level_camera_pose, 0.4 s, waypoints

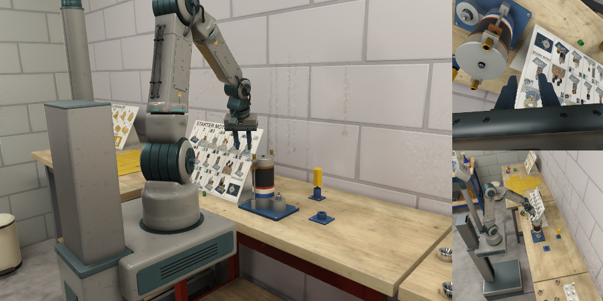R 54 273 1254, 8 94 33, -98 1 22, 32. Base. Camera 500, -1 22 97, 100 3 0
R513568563508594533402501522032 B500500500

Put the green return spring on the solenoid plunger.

R491582578522594527421500562032
